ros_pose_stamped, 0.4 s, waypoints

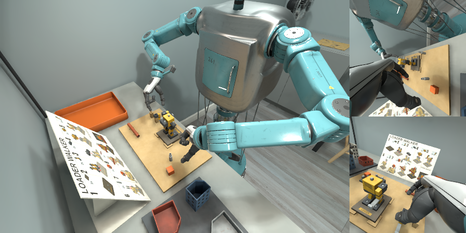R 422 -118 928, 5 44 -90, 100 -1 5, 38, tips 15 11 124, 15 83 125, 7 43 73. L 509 198 972, 42 -27 -87, 56 83 1, 42, tips 15 -7 124, 15 -85 125, 7 -43 74. Base. Camera 736 489 1465, -42 -61 -67, -80 60 -4
right_pose: {position: {x: 0.4217, y: -0.1177, z: 0.9277}, orientation: {x: -0.686, y: -0.690, z: -0.178, w: 0.144}}
right_gripper: {position: 0.0376}
right_thumb: {thumb_x: 0.0151, thumb_y: 0.0108, thumb_z: 0.1244}
right_index: {index_x: 0.0150, index_y: 0.0832, index_z: 0.1252}
right_middle: {middle_x: 0.0066, middle_y: 0.0435, middle_z: 0.0727}
left_pose: {position: {x: 0.5089, y: 0.1980, z: 0.9717}, orientation: {x: 0.283, y: 0.923, z: -0.071, w: 0.249}}
left_gripper: {position: 0.0417}
left_thumb: {thumb_x: 0.0147, thumb_y: -0.0074, thumb_z: 0.1244}
left_index: {index_x: 0.0154, index_y: -0.0850, index_z: 0.1252}
left_middle: {middle_x: 0.0066, middle_y: -0.0433, middle_z: 0.0744}
base: {forward: 0.0000, left: 0.0000, turn_left: 0.000}

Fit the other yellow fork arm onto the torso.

right_pose: {position: {x: 0.4214, y: -0.1306, z: 0.8934}, orientation: {x: -0.686, y: -0.691, z: -0.181, w: 0.139}}
right_gripper: {position: 0.0379}
right_thumb: {thumb_x: 0.0152, thumb_y: 0.0105, thumb_z: 0.1244}
right_index: {index_x: 0.0154, index_y: 0.0837, index_z: 0.1252}
right_middle: {middle_x: 0.0057, middle_y: 0.0437, middle_z: 0.0739}
left_pose: {position: {x: 0.5093, y: 0.1986, z: 0.9713}, orientation: {x: 0.283, y: 0.924, z: -0.071, w: 0.248}}
left_gripper: {position: 0.0419}
left_thumb: {thumb_x: 0.0147, thumb_y: -0.0076, thumb_z: 0.1244}
left_index: {index_x: 0.0154, index_y: -0.0852, index_z: 0.1252}
left_middle: {middle_x: 0.0066, middle_y: -0.0433, middle_z: 0.0746}
base: {forward: 0.0001, left: 0.0000, turn_left: 0.000}
